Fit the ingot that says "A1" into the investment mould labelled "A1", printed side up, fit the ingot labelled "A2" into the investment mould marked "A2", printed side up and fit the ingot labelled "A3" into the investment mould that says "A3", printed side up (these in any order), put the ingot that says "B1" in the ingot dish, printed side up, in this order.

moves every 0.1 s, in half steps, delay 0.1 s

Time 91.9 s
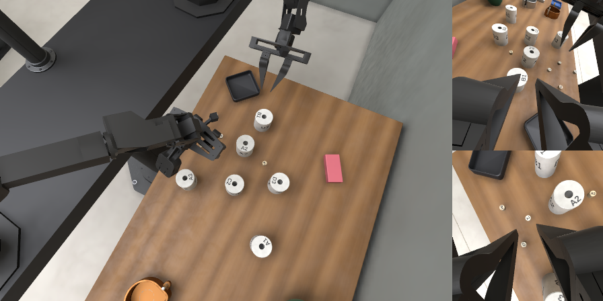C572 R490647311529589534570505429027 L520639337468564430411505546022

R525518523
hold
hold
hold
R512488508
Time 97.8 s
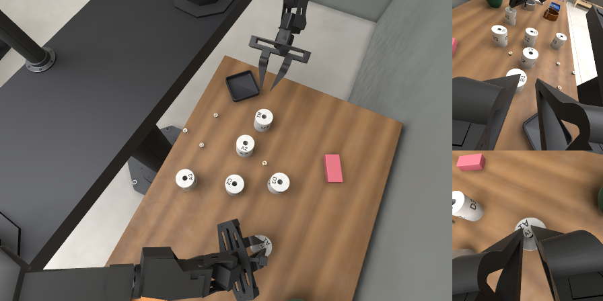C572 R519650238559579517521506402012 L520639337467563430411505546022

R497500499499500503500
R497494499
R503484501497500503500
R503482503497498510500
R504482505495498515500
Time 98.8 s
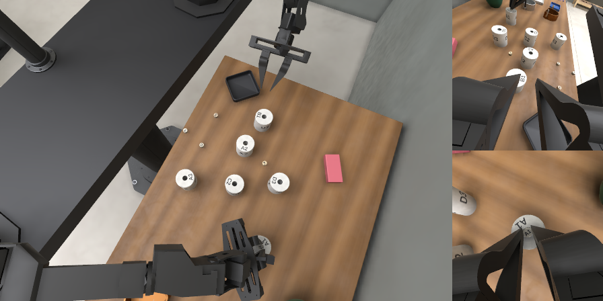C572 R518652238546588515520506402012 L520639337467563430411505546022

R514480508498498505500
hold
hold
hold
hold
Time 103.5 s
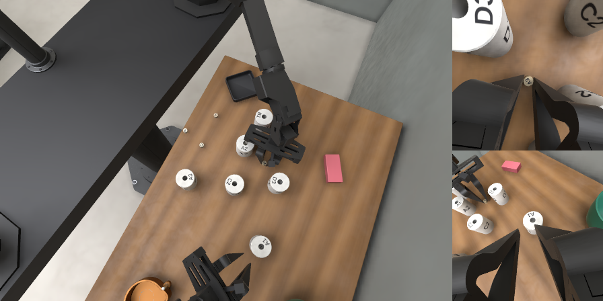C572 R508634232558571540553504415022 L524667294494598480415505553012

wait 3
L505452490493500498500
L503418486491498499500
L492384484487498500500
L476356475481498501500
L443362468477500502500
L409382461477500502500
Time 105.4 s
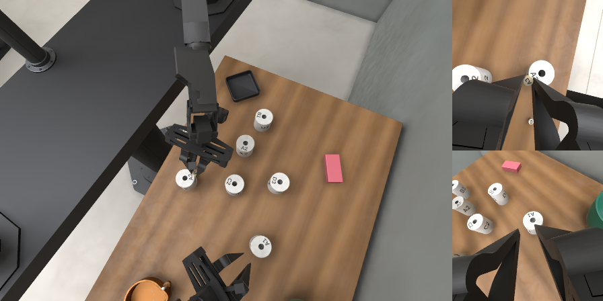C572 R508634232558571540553504415022 L472646281485590459414509551012

L480524492
hold
L500496494496498501500
hold
L500492496
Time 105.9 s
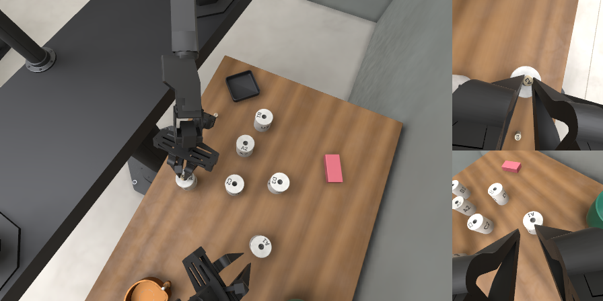C572 R508634232558571540553504415022 L468650281484589457414509551012

L501498497496500501500
L503504497
L501508497
L501506497498500501500
L506500493
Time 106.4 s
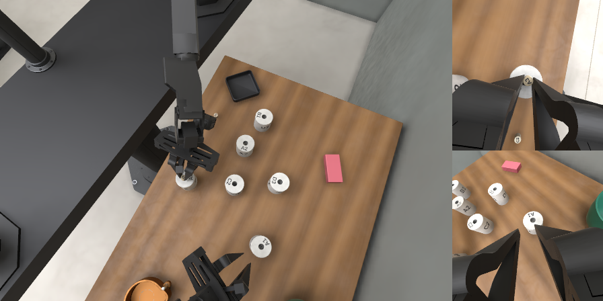C572 R508634232558571540553504415022 L468652281483589457414508551012

L509492490497500499500
L507476491
L500462494
L504472494499498498500
L506482493503498497500
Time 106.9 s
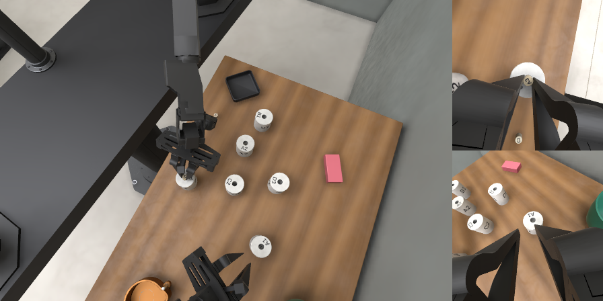C572 R508634232558571540553504415022 L468654282484589458414508551012

L506486493508500493500
L505488492512500491500
L503488490515498488500
L504486488517498487500
L503486486517498487500
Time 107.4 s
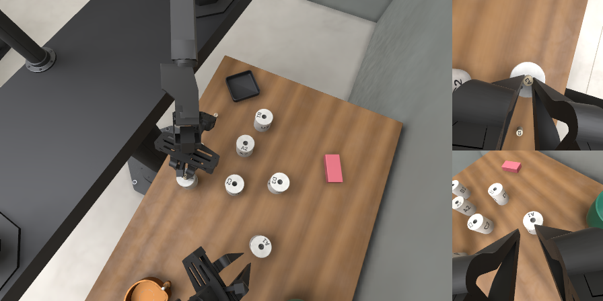C572 R508634232558571540553504415022 L469654282489594467414508551012

L501488487513500489500
L500488487510500492500
L500488489504500494500
hold
hold
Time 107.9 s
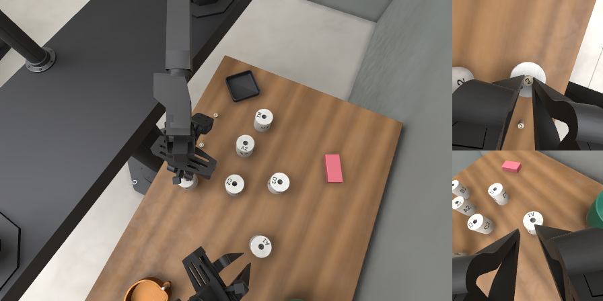C572 R508634232558571540553504415022 L470654281495597476414508551012

L499488492497500499510
hold
hold
hold
hold
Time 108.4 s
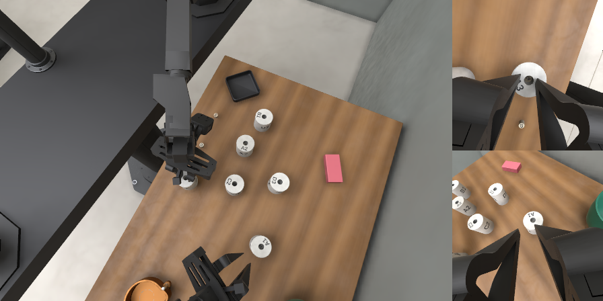C572 R508634232558571540553504415022 L470654281495597476414508551022

L499452492490506502505
L501422497485512506500
L498418522478524510500
L494424547471532515500
L492452569470536517500
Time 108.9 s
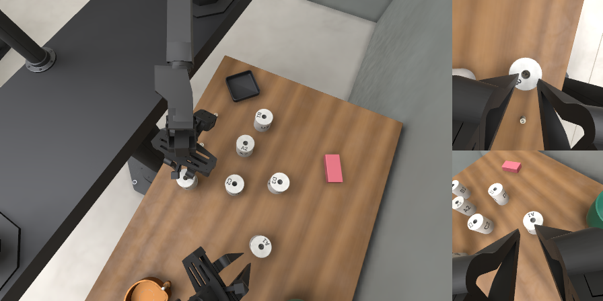C572 R508634232558571540553504415022 L469649285488595472421508561027

L490480583473536519500
L487496586477532519500
L488498581479530518500
L486498578480528520500
L487496575482526521500
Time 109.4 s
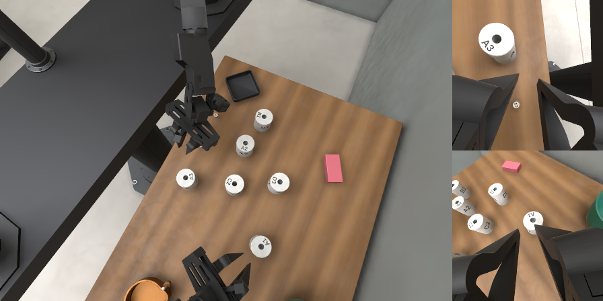C572 R508634232558571540553504415022 L467654302470590468439508579027

L488498577485526523500
L488502577488526524500
L489516568491524522500
L492526552494518519500
L494522530497510514500
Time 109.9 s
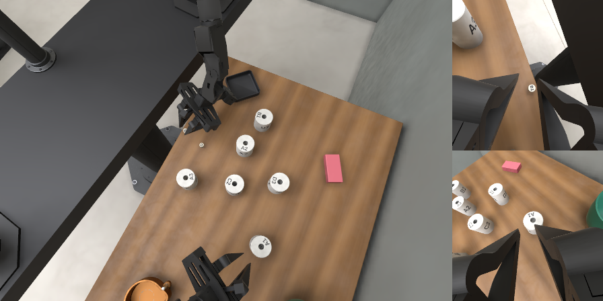C572 R508634232558571540553504415022 L465659319451582471457506590027

hold
L498504505
hold
L499496498
L499502492498500501500
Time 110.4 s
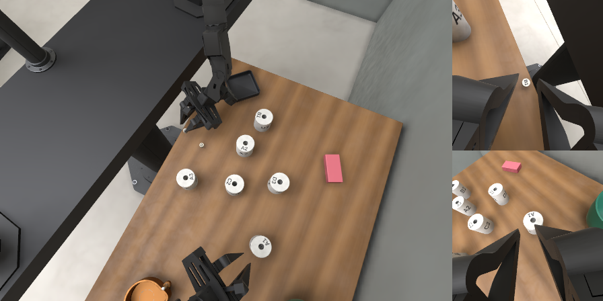C572 R508634232558571540553504415022 L464662322447580472459504591027

L500510487
L499512485496500500500
L500510483
L498510484
L497508486
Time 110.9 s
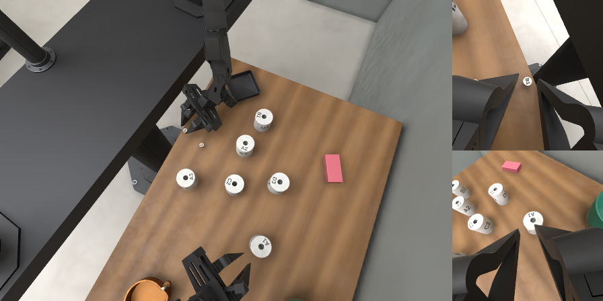C572 R508634232558571540553504415022 L464666322447580472459504591027

L498504488
hold
hold
hold
L500490487496500500473
hold
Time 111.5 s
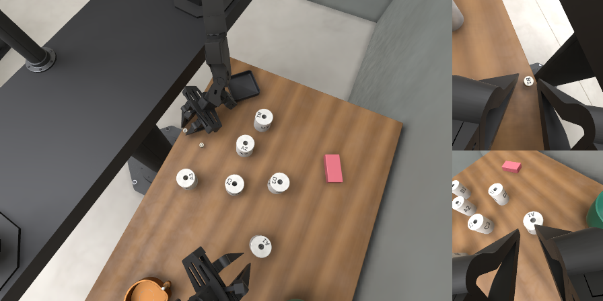C572 R508634232558571540553504415022 L464668322447580472459504591027

hold
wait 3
L508468493496492500500
L517446500493484503500
L539436520491472505500
L560434535486464507500
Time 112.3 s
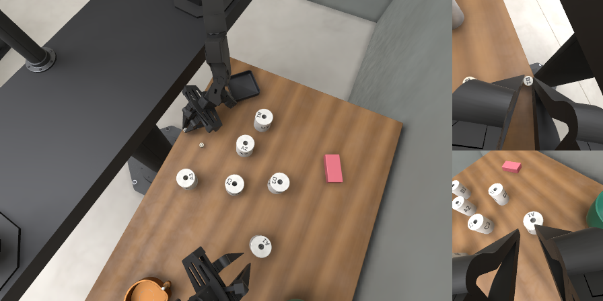C572 R508633232558571540553504415022 L465666323447580470455504589012

L576446551486458509500
L579452558487454511500
L580458560489452511500
L580462560492450507500
L579466558493450503500
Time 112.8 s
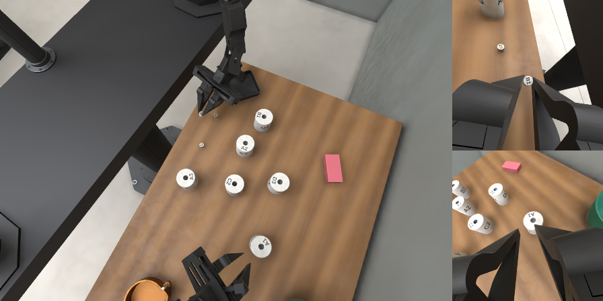C572 R508633232558571540553504415022 L477659333452575454435505576012

L577468557496450500500
L575472553499450498500
L575474551503450497500
L572478550505452496500
L569480549506452493500
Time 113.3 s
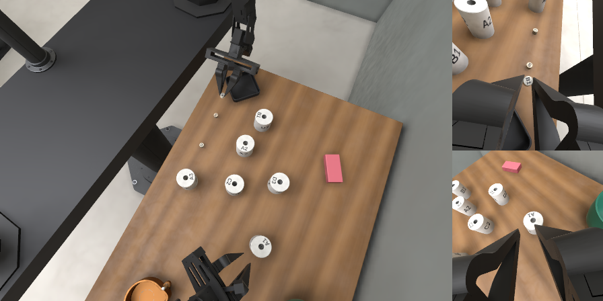C572 R508633232558571540553504415022 L494656347472575440412504547012

L566488546507452495500
L560500542505454496500
L541518530504462499500
L520530518503472501500
L504530511
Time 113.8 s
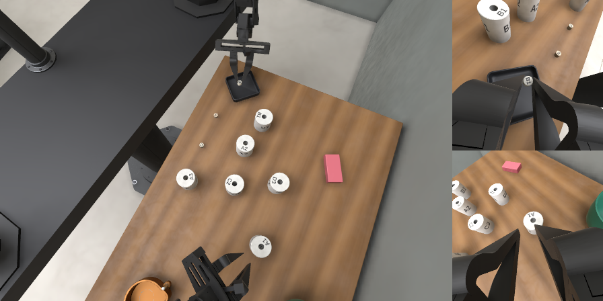C572 R508633232558571540553504415022 L505656355492578438402505520012

L498520505
hold
hold
L501508491497500499500
L503518484496502500500
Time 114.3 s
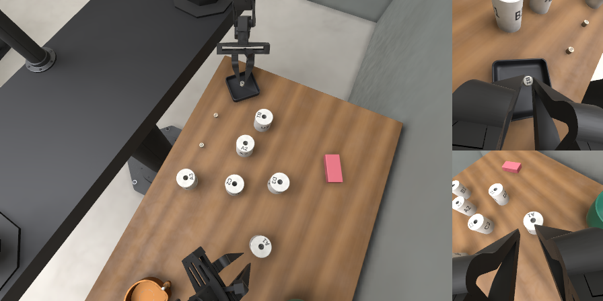C572 R508633232558571540553504415022 L505660356494579439401503514012

L504524482
L506524481
L505520485
L502514489
hold
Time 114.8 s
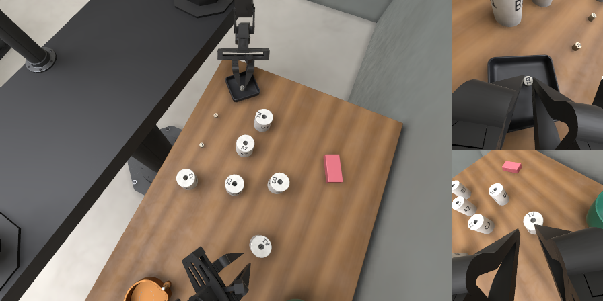C572 R508633232558571540553504415022 L505665355493579439401503515012

L504500492496500500512
hold
hold
hold
L504496492
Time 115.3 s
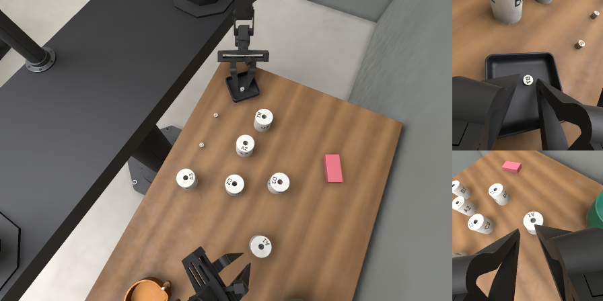C572 R508633232558571540553504415022 L505666355493578438401503515024

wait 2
L505480496495502498503
L506462500493506498500
L512438504487512499500
L521420509480518499500
L528410513476524498500
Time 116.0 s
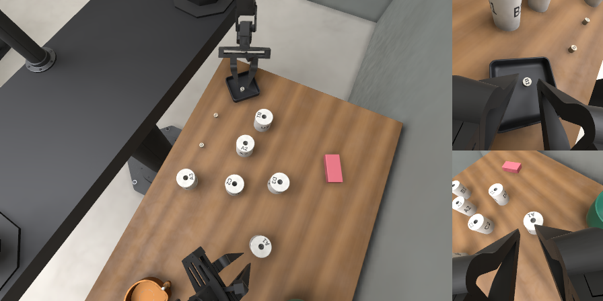C572 R508633232559571540553504415022 L506662355490576436402503518027

L532404512474528499500
L533402513476532498500
L535402513476532498500
L531412514478530499500
L525426514482524498500
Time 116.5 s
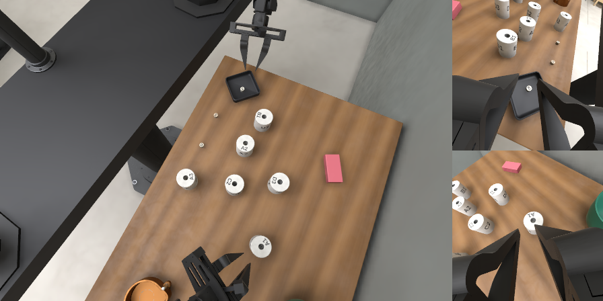C572 R508633232559571540553504415022 L512644359475565428407503536027

L518448508489518498500
L511466502492510496500
hold
hold
hold
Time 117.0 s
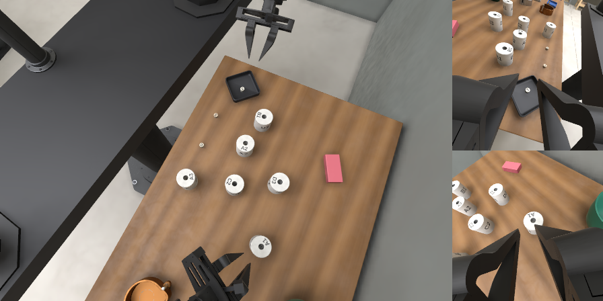C572 R508633232559571540553504415022 L513639361469562428410504543027

hold
hold
hold
hold
hold
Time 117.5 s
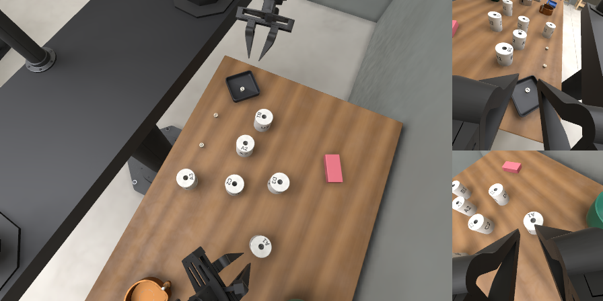C572 R508633232559571540553504415022 L513639361469562428410504543027

hold
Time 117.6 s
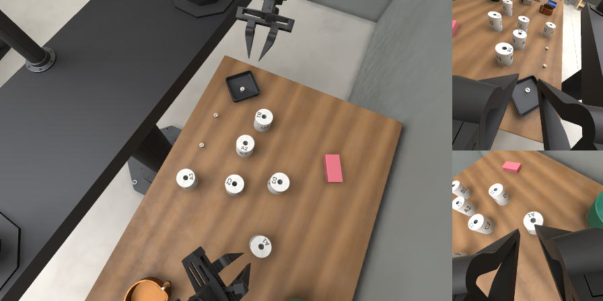C572 R508633232559571540553504415022 L513639361469562428410504543027

hold
hold
hold
hold
hold
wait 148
done
